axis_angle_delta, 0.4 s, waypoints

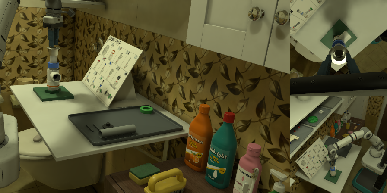R 340 564 250, 0 0 -100, -52 -86 0, 36. Base. Camera 159 -966 525, 38 87 -31, 93 -37 9

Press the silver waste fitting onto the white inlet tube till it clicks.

position: 0.0 0.0 -1.4
base: 0.0 0.0 0.0
